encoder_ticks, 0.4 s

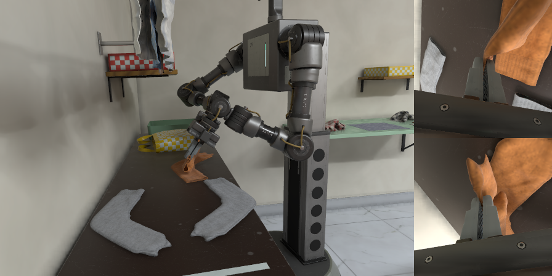R joints 59 17 -119 128 55 -105 169, 406 -66 888, 56 5 -83, -81 25 -53, 3. L joints 3 7 -13 123 -3 -89 -74, 502 206 887, 59 -3 -81, -81 3 -59, 3. Torso joints 795. Base. Camera 693 1207 1162, -25 -95 -20, -96 26 -4
2717,2244,694,3502,2677,853,3970,3,2081,2124,1896,3452,2015,1034,1209,3,795,0,0,2048

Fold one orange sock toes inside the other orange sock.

2748,2256,722,3511,2670,846,3929,3,2120,2064,1944,3446,2018,1018,1116,4,795,0,0,2048
